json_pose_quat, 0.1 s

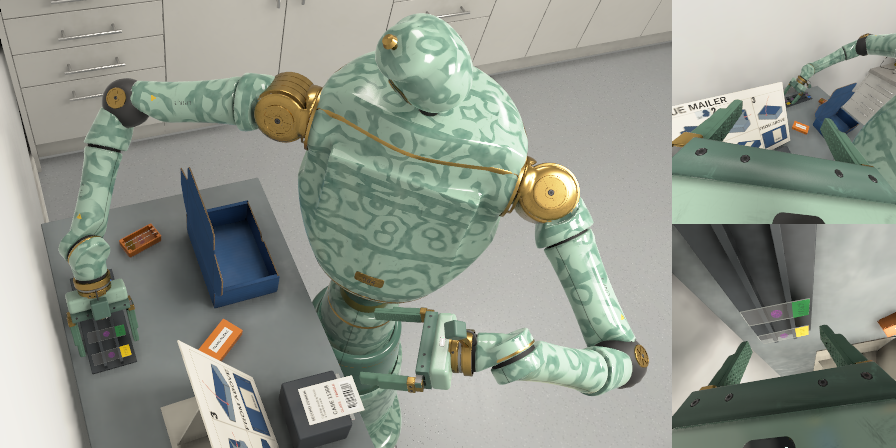R 384 -454 42, 39 35 -85, -66 75 1, 95. L 395 43 416, 9 -93 -35, -99 -7 -7, 110. Base. Camera 968 2 1435, -60 -7 -80, -30 94 15
{"right": {"position": [0.384, -0.454, 0.042], "rotation": [0.256, -0.337, 0.900, 0.101], "gripper": 0.095}, "left": {"position": [0.395, 0.043, 0.416], "rotation": [0.366, 0.589, -0.574, 0.436], "gripper": 0.110}, "base": [0.000, 0.000, 0.000]}

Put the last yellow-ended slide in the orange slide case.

{"right": {"position": [0.382, -0.454, 0.040], "rotation": [0.256, -0.334, 0.902, 0.099]}}
